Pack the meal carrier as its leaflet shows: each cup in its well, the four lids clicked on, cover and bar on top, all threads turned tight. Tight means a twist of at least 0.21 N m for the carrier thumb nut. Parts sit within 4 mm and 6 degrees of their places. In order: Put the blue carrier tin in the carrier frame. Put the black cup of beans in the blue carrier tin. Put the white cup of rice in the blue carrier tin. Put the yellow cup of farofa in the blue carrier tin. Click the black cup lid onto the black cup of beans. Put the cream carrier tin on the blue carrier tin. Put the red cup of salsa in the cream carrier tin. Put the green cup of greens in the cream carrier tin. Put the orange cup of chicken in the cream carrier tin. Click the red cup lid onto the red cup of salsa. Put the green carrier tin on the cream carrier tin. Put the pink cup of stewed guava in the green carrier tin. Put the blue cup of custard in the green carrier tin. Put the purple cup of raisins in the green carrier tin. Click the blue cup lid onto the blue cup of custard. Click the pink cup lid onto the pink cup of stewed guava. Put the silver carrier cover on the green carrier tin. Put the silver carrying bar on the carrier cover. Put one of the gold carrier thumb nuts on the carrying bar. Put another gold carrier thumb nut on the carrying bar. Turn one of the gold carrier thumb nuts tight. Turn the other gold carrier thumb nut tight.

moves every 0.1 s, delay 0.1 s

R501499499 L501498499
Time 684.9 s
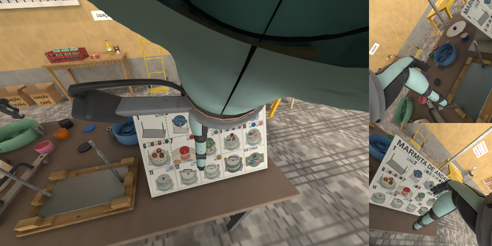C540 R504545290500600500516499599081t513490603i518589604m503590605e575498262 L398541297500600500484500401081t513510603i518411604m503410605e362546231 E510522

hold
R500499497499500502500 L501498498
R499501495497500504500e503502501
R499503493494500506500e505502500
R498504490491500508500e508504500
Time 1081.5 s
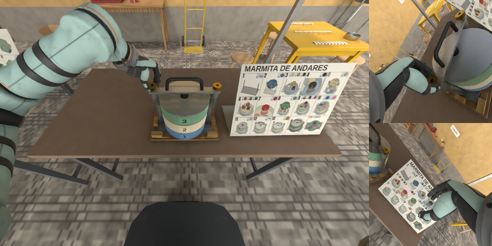C555 R601535307500600500483500599042t513512605i517566605m503567605e618510214 L471572337500600500449500414023t513479605i518444605m503443606e395555291 E500543

hold
L498498498t499495499i500502500
L499499497t499494499i500503500
L499500498t499493499
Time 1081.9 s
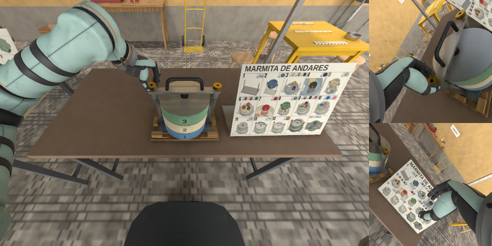C555 R601535306500600500483500599042t513512605i517566605m503567605e618510214 L471572337500600500449500414023t513478604i518443605m503442606e395555291 E500543

L499501499i500504499m500505499
L499502499
Lm500504499
Lt500495499
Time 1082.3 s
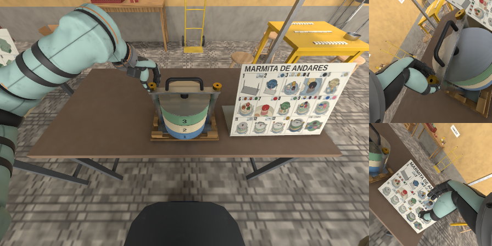C555 R601535307500600500483500599042t513512605i517566605m503567605e618510214 L471573337500600500449500414022t513477604i518443605m503442606e394555291 E500543

Lt500498499i500502499m501504498
hold
Lt500499500i500501500m501503499
R498493498500498500500 Lt500499500m500501500
R495488497500495500500e507507510 Lt500500501i500500501m499500500
R486488496500490500500e511512514 Lt500501500i500499500m499499500
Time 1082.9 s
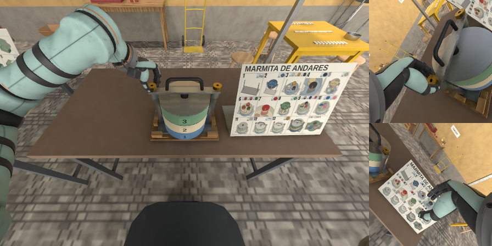C555 R601534306500600500482500598042t513512605i517566605m503567605e618510214 L471573337500600500449500414024t513478604i518442605m503441606e394555291 E500543

R477490495500486500500e510511515 Lt500502500i500499500m500498500
R471497494500484500500 Lt500503500i500498500m500498500
R468503493500483500500 Lt500506500i500495500m500495500
R465508492500482500500 Lt500508500i500492500m500493499
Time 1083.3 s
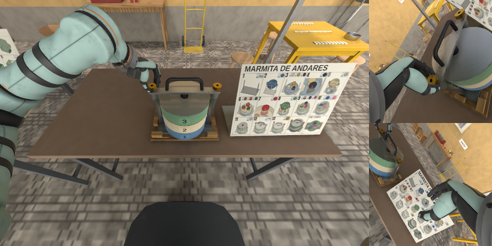C555 R592531305500600500464500593042t513512605i517566605m503567605e621515219 L471573337500600500449500414027t513479605i518441606m503439607e394555291 E500543

R461513493500482500500 Lt500507500i500494500m501495499
R459515497500482501500
R457516501499482501500
R459516506499483501500
